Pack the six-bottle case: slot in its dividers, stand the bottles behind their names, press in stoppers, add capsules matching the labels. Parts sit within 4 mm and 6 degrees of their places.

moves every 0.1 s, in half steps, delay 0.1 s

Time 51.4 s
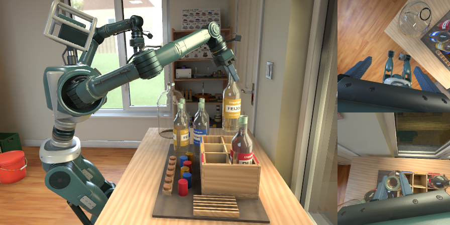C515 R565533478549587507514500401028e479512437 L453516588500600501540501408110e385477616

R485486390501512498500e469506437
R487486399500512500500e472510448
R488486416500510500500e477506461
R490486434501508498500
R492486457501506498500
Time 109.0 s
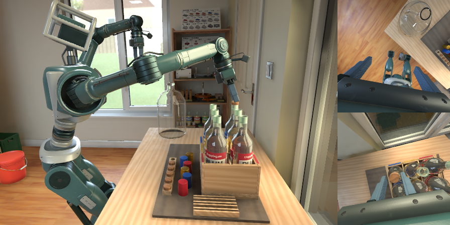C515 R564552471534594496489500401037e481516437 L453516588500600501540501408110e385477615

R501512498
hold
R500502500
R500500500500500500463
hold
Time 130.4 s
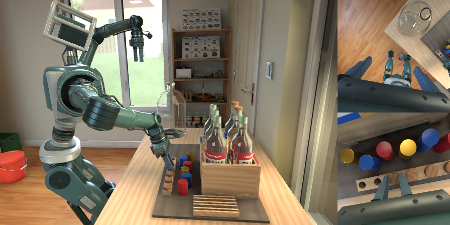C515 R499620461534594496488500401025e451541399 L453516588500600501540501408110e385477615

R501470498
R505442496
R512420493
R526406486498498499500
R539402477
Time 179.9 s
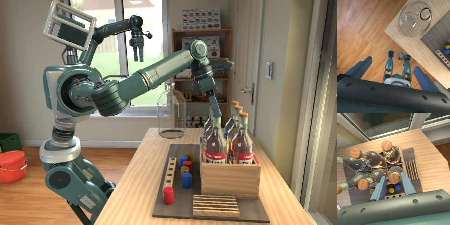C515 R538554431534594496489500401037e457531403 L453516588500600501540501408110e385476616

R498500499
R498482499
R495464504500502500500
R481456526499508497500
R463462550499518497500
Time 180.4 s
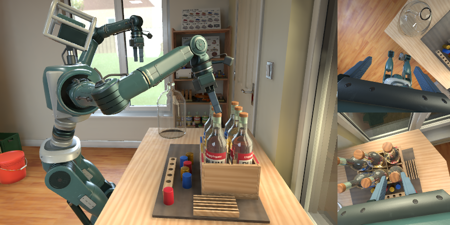C515 R536548432534594495486500401037e458530404 L453516588500600501540501408110e385476616

R447482571498526496500e502488504
R439510582498532496505e504488505
R443542577498538496500
R450568566498540496500
R463592545497538498500
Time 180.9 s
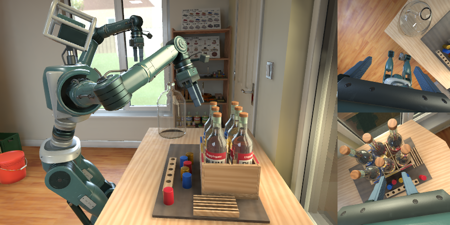C515 R523553451535592482458499409042e460528406 L453516588500600501540501408110e385477616

R473606530498536496500
R482614520499536497500
R485616516499536497500
R485614516499534497500
R485614516499534494500e525512521
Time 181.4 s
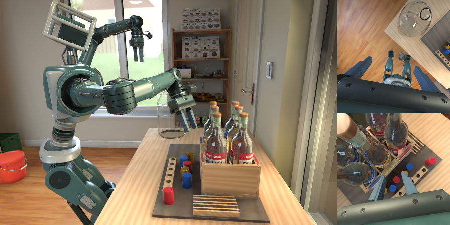C515 R518582457531590469432498427042e464533409 L453516588500600501540501408110e385477616

R486606515499532494500
R487596513498530496500
R489572510498522499500
R493546507501514498500
R498522503501506498500
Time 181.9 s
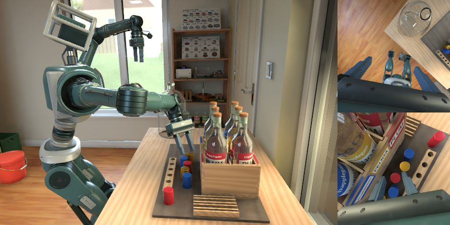C515 R515603460526588461417500444042e471537415 L453516588500600501540501408110e385477616

R499506502
R500500500
hold
hold
R500508500
R500520500
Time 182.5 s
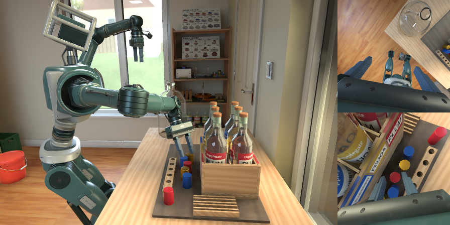C515 R515605460526588461417501445042e471537415 L453516588500600501540501408110e385477616

R499536502
R499544502
R500544500
R500536500
R500528500
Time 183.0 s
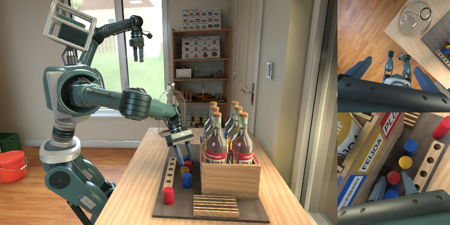C515 R515614460526588461417500445042e472540417 L453516588500600501540501408110e385477616

R500522500
hold
R500504500
hold
R500500500500500500497
R500500500500500500496
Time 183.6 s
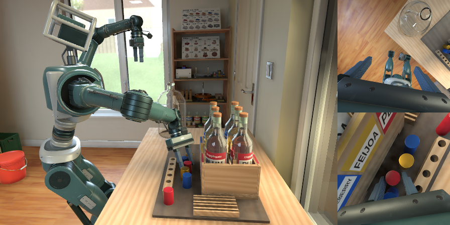C515 R515617460526588461417500445042e473541418 L453516588500600501540501408110e385477616

R500500500500500500497
hold
R500500500500500500497
hold
R500500500500500500497
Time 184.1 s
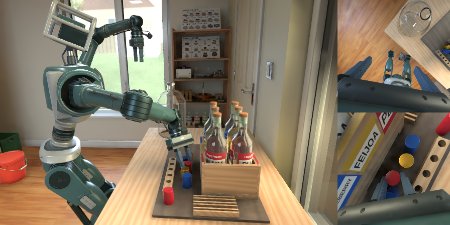C515 R515617460526588461417500445033e473541418 L453516588500600501540501408110e385477616

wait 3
R500486500
R500468500
R500440500e494476491
R501414498
R502396501500494500500
R500390500499488502500
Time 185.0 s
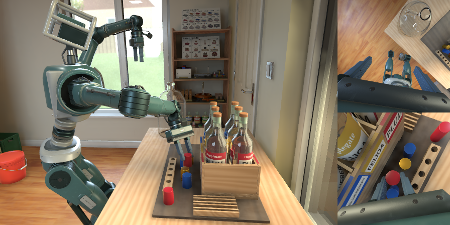C515 R515603460527588461417501444033e470536415 L453516588500600501540501408110e385476616

R503386499497482501500
R503386499498478499500
R503386502498476499500
R504386500500476500500e485468490
R509388497500476500500
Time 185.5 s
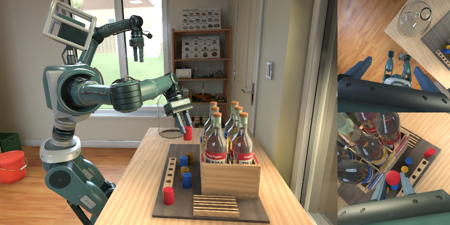C515 R515573461533588466428500430033e466529411 L453516588500600501540501408110e385476616

R517388489498476499500
R531396477498474499500
R546404466498474499500
R562424449500476500500
R574444438500478500500
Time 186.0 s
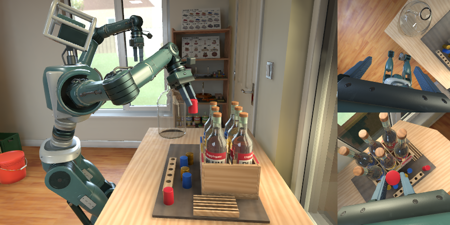C515 R523546455540588475446500416033e463524410 L453516588500600501540501408110e385477616

R582466429498480499500
R586480427498482499500
R583492430498486499500
R575498436499488497500e506492506
R555500452499492497500
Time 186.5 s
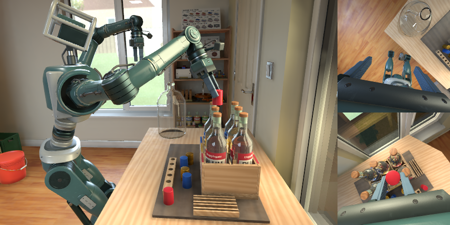C515 R543540437542589482460500408033e464524410 L453516588500600501540501408110e385477616

R537500469499494497500
R518502488
hold
hold
R500500500
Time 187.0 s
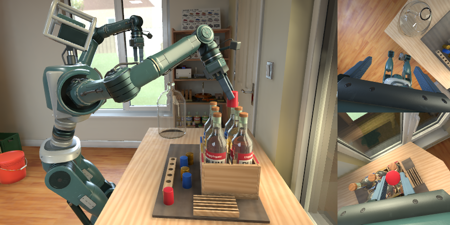C515 R549540431544588483463501407033e465523411 L453516588500600501540501408110e385476616

R503500499
R512502496
R522506493
R534508488
R542510487
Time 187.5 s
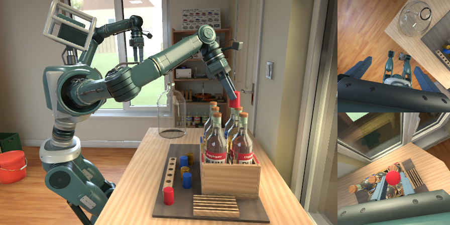C515 R552541430544588483463501407033e466523413 L453516588500600501540501408110e385476616

R534518488
R518524495
R507528497
R503530499
R500538500
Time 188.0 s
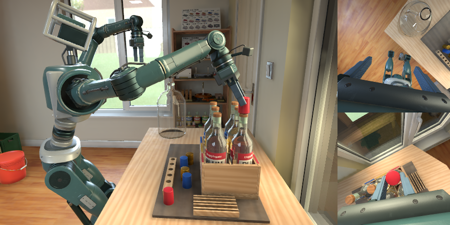C515 R558546428544588483463501407033e468524414 L453516588500600501540501408110e385476616

R500544500
R500542500
R500534500
R499526502
R499520502
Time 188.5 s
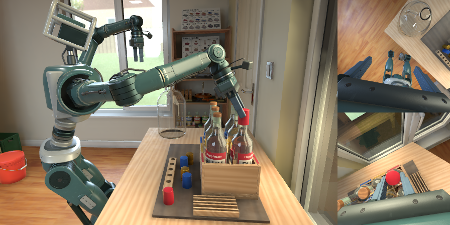C515 R558556428544588483463500407033e467528412 L453516588500600501540501408110e385476616

R500512500
hold
hold
R500508500501500503509
hold
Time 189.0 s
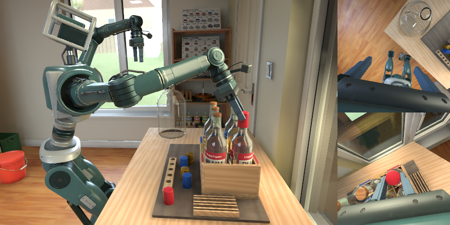C515 R558557428545588483463501407033e467528412 L453516588500600501540501408110e385476616

hold
hold
R498496499
R500484500
R497468501
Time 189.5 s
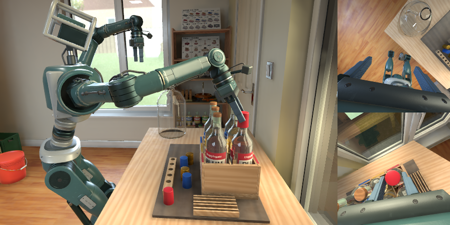C515 R558558428543588483463500407042e467528412 L453516588500600501540501408110e385476616

R485448512498498499500
R468438527498496499500
R443452551500492500500
R422476569500490500500
R412490577500488500500
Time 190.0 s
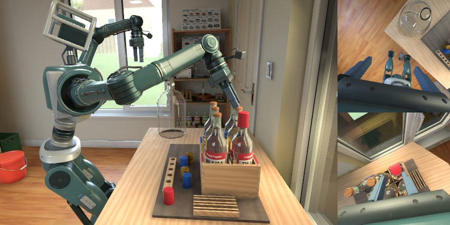C515 R550546436545588485467500406042e464526410 L453516588500600501540501408110e385476616

R410496580501488503500e479500481
R410508580501486503500
R414524578501484503500
R420548572501480503500
R427568565501476503500
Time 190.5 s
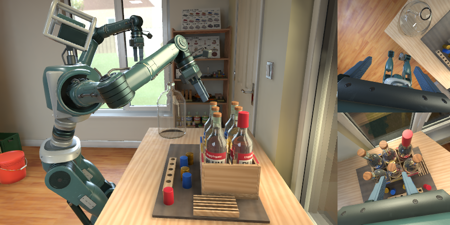C515 R528547456547588490479500402042e460528406 L453516588500600501540501408110e385476616

R442588553502476501500
R456604543502476501500
R469612530501474503500
R477614521501476503500
R482616517502476501500
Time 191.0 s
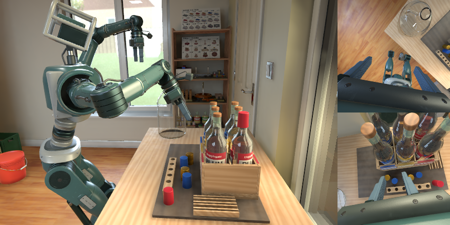C515 R516572468547588500501499400042e455535402 L453516588500600501540501408110e385476616

R485616516502476501500
R486610515502478501500
R487600513502480501500
R491574511503486499500
R494546506501490498500
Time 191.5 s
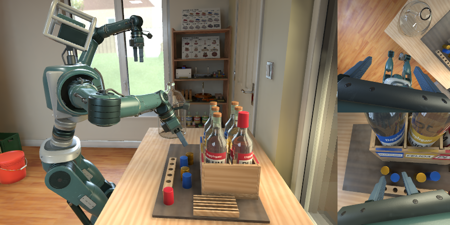C515 R512600471546588509520500402042e453539400 L453516588500600501540501408110e385476616

R498522503
hold
hold
hold
R500508500
R501518498
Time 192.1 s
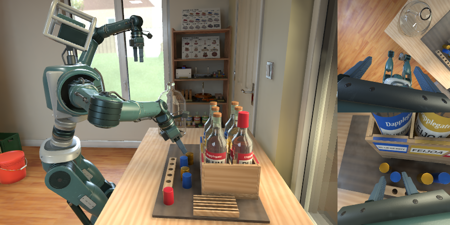C515 R512604472546588511523500403042e454539401 L453516588500600501540501408110e385476616

R501536498
R501546498e513500506
R499544497
R501534498502500501500
R498528499
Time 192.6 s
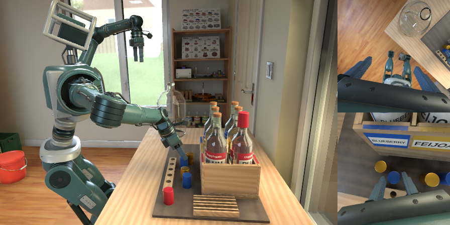C515 R512614471546588511523500403042e456540402 L453516588500600501540501408110e385476616

R500520500
R500512500
hold
hold
R500500500500500500497
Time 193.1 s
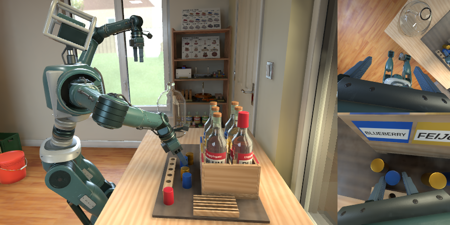C515 R512617471546588511523501403042e457541403 L453516588500600501540501408110e385476616

R500500500500500500496
R500500500500500500497
hold
R500500500500500500497
hold
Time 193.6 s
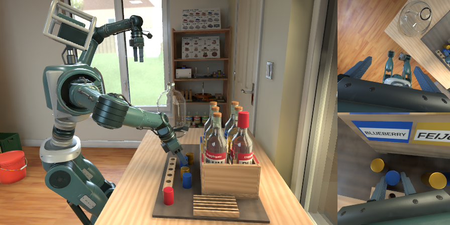C515 R512618471546588511523501403034e457541403 L453516588500600501540501408110e385476616

R500500500500500500497
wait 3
R500486500
R500470500
R500446500498500499500
R501424498
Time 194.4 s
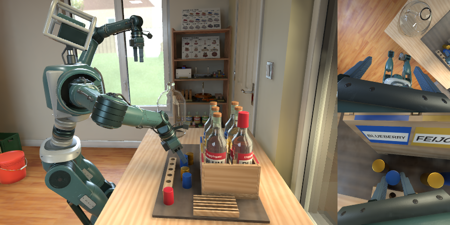C515 R512613471546588511523501403033e455540402 L453516588500600501540501408110e385476616

R504404500
R508396498
R511394498
R514394497
R516394498
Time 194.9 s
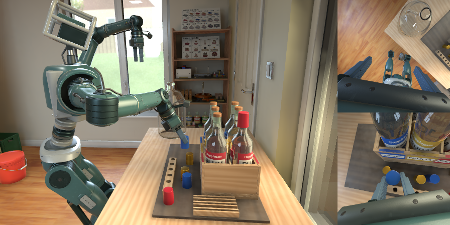C515 R514588471546588511523500403033e452537400 L453516588500600501540501408110e385476616

R516394501498500499500
R517394499
R520394499e521470516 Le500502500
R528398497
R541400496
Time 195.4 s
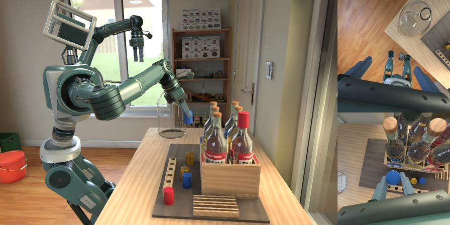C515 R518560471546588511523500403033e457531403 L453516588500600501540501408110e385476616

R558412495
R574426496
R591446495
R600464493e539468547
R600484493
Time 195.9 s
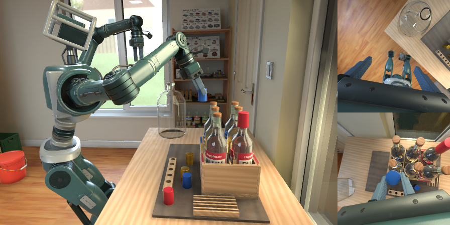C515 R536541469545589512524501403033e467522414 L453516588500600501540501408110e385476616

R591494492
R568504494
R543504497
R520504499
hold
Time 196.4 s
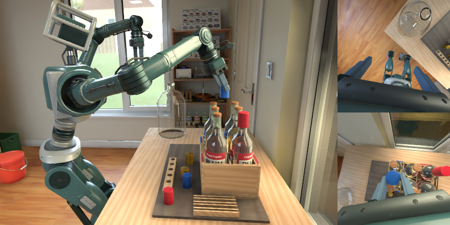C515 R553540468545589512524501403033e473520421 L453516588500600501540501408110e385477616

R501500498499500497500
R500500500
R500500500
hold
hold
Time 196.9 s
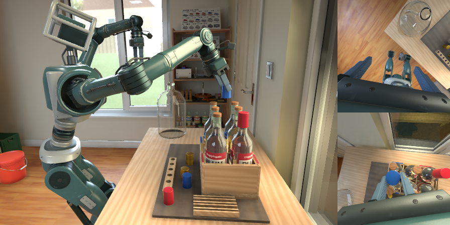C515 R554540468546588511524500403033e473520421 L453516588500600501540501408110e385477616

R511502502
R523504505
R538508511
R545510512
R535516508
R518522505
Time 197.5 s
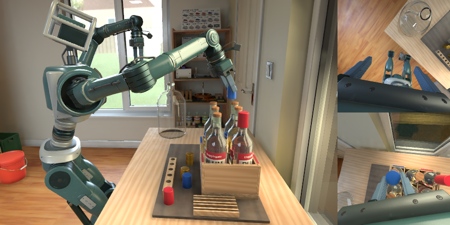C515 R561542470545588511524500403033e477520427 L453516588500600501540501408110e385477616

R507528500
R503530499
R500538500
R499544502
R498542499
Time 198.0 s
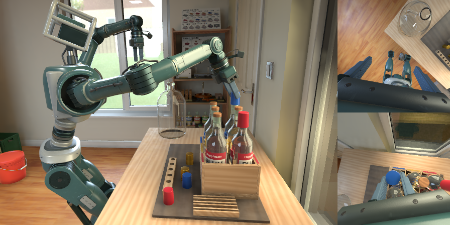C515 R563550470546588511523500403033e477523426 L453516588500600501540501408110e385477616

R500534500
R500526500
R499522502
hold
R500508500
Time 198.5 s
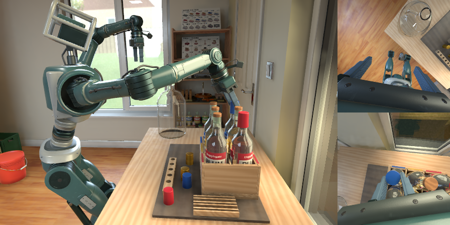C515 R563557470546588511523500403033e476525424 L453516588500600501540501408110e385477616

hold
hold
R500508500499500502509
hold
hold
hold
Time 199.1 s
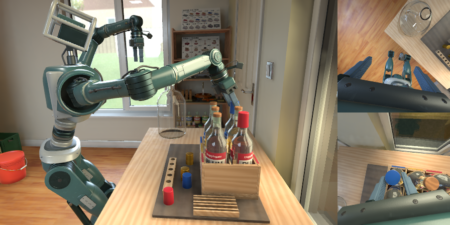C515 R563558470546588511523500403042e477526425 L453516588500600501540501408110e385477616

R498496499
R500486500
R497470501
R483448504e496472502
R464434508e488472492
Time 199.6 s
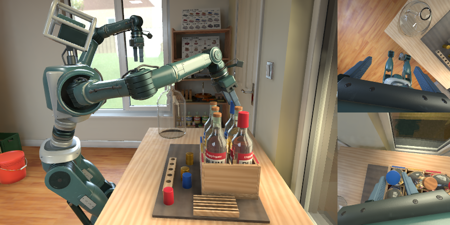C515 R562554470546588511523500403042e476523425 L453516588500600501540501408110e385477616

R433446516
R405472522
R391498525
R393518526
R408550521501500503500
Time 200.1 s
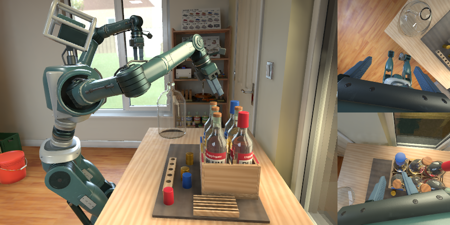C515 R542545476547588511523500403042e469523416 L453516588500600501540501408110e385477616

R427580517
R449602512
R463610509
R471614508e486526484
R474614507e490524489
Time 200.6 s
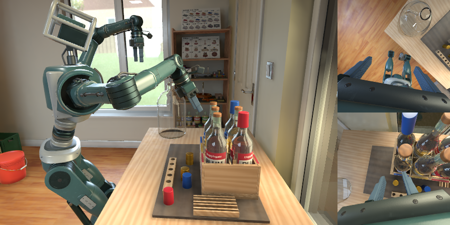C515 R527567479546588511523500403042e464531409 L453516588500600501540501408110e385477616

R476612508502500501500e492520490
R475610505
R477604506
R478596505
R484570506
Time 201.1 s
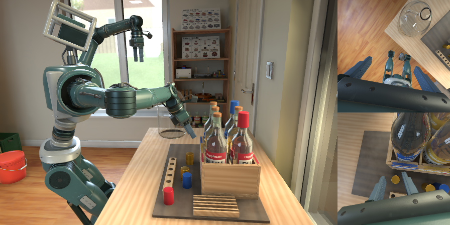C515 R521596481546588511523500403042e464537408 L453516588500600501540501408110e385477616

R491544503
R494520501
hold
hold
hold
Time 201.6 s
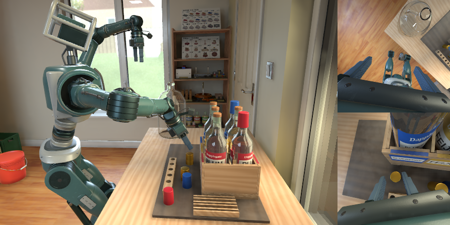C515 R519604481546588511523500403042e464538409 L453516588500600501540501408110e385477616

R501508498
R501520498501500503500
R501536498
R503546499
R500546500
R499536502
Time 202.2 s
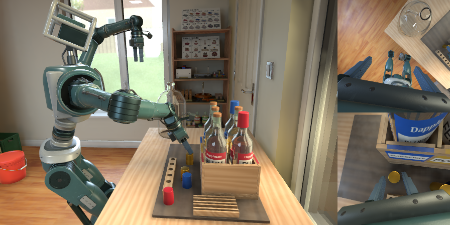C515 R519612481545589511523500403042e466540410 L453516588500600501540501408110e385477616

R500526500
R500520500
R500512500
hold
hold
